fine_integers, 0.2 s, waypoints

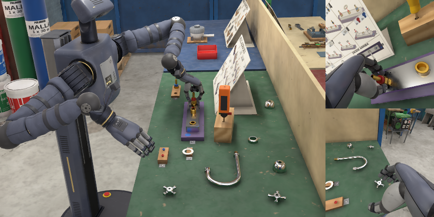R 410 -424 174, 20 46 -86, 92 -40 0, 70, tips 15 4 125, 21 89 125, 4 89 125, -13 89 121, -27 90 109. L 456 174 65, 0 0 -100, -91 -42 0, 22, tips 15 -29 125, 24 -66 125, 6 -66 125, -10 -40 66, -21 -39 59. Base. Camera 824 -1475 838, -27 86 -43, 96 28 -6
40970,-42418,17371,-23282,-15299,-6300,7004,1506,421,12463,2088,8921,12544,369,8930,12539,-1282,8949,12135,-2748,8972,10904,45624,17377,6545,-26485,16896,86,2156,1495,-2919,12484,2365,-6571,12528,628,-6579,12516,-1026,-3990,6633,-2113,-3895,5942,0,0,0

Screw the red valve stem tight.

40978,-42451,17343,-23279,-15294,-6300,7027,1509,447,12464,2084,8880,12543,373,8884,12542,-1278,8946,12133,-2741,9086,10879,45624,17351,6536,-25885,17797,89,648,1597,-3717,12185,2316,-6320,12428,629,-6355,12494,-1035,-4013,6550,-2156,-3885,5948,-21,-2,0
